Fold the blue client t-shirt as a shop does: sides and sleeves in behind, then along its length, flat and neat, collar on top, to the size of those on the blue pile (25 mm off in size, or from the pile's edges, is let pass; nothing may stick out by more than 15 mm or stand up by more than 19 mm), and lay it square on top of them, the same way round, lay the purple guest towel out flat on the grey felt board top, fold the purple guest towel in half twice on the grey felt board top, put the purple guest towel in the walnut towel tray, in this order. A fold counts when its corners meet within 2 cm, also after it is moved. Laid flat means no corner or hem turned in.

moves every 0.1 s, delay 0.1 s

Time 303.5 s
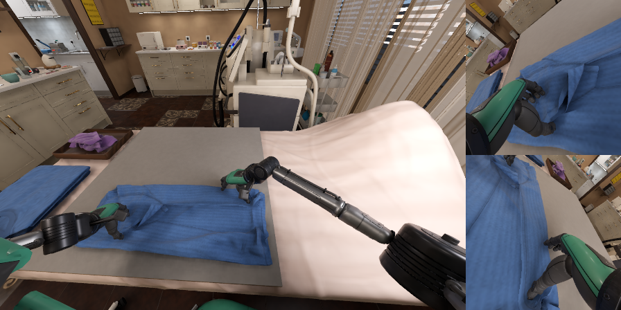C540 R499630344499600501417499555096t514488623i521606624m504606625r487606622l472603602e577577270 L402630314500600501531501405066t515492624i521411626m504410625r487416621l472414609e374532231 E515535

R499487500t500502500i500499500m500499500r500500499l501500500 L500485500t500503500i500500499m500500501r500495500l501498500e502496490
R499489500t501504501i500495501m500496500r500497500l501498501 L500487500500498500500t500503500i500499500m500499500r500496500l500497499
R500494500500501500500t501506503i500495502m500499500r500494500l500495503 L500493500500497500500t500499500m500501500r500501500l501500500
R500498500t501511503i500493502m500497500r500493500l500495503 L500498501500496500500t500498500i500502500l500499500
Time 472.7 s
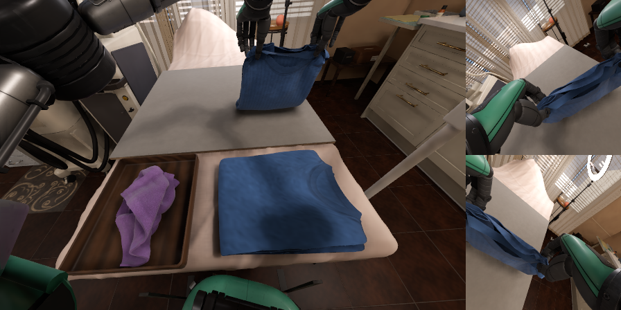C548 R560537384499599514496486599004t516540623i520559625m504560625r488555622l472556609e587517276 L517537382500599514504514401005t517460623i522441626m504439625r487445622l473444609e447510305 E512535

R501484485 L501485486
R501489489 L500489490
R500494494 L500494494
hold
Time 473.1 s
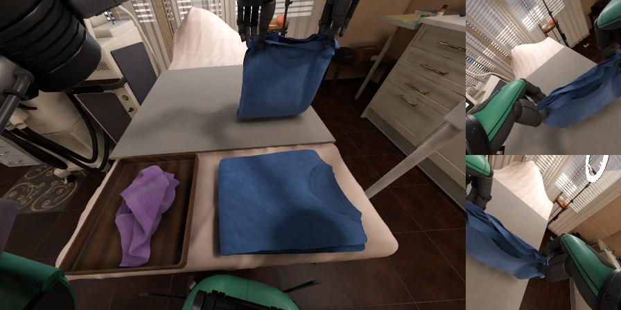C549 R561530378499599514496486599004t516540623i520559625m504560625r488555622l472556609e591514272 L517530376500599514504514401005t517460623i522441626m504439625r487445622l473444609e445507303 E512535

hold
hold
hold
R500495499 L500495499
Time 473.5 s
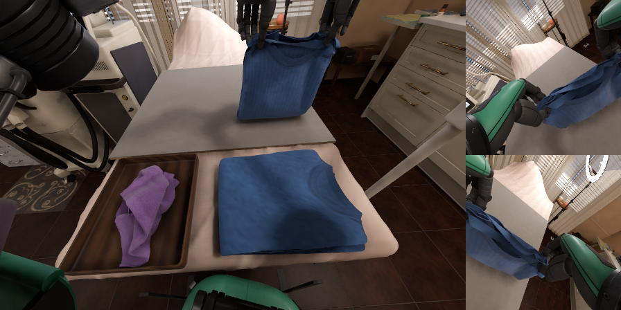C549 R560530377499599514495486599004t516540623i520559625m504560625r488555622l472556609e592514272 L517530375500599514504514401005t517460623i522441626m504439625r487445622l473444609e445507303 E512535

R499487498501500500500e495503502 L500487498e504504501
R499477498e491501503 L500477497501500500500e508505501
R500470498501500499500e486495503 L500471497e511502498
R500475497e485493503 L499476497e512500498
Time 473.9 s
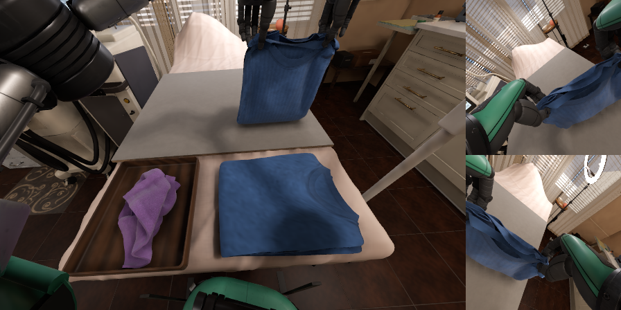C548 R561528379499599515496485599004t516540623i520559625m504560625r488555622l472556609e590518274 L518528377500599514504514401005t517460623i522441626m504439625r487445622l473444609e447512305 E512535

R500479499i500489497e487490501 L500480500e510496496
R500483501500500500500e488489500 L500483501e509494495
R500483501e487488500 L501484501e509493495
R500484500m500496499r500499500e487487499 L500484500e510493494
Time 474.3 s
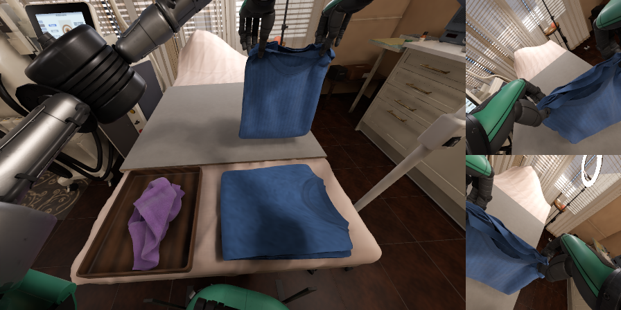C545 R562529383500599514495486599004t516540623i521559626m504560625r488555622l472556609e585524280 L519529381500599515504515401005t517460623i522441626m504439625r487445622l473444609e453520308 E512535

R500486500e486487499 L500485500e511494493
R500490501e486489499 L500490501e511497494
R500498502t501514495l501499500e489498502 L500498501e510506497
R500503502499500500500e494503501 L500503501
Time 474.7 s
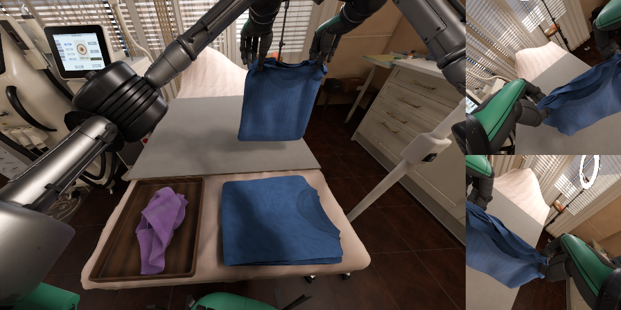C542 R563534388500599515496485599004t516540623i521559626m504559625r488554622l472556609e581530284 L520534386500599514504514401005t517460623i522441626m504439625r487445622l473444609e458528311 E512535

Ri500489496
Rr500499499 L501497501500500500500
Rm500496498 L500496499
Rr500499500
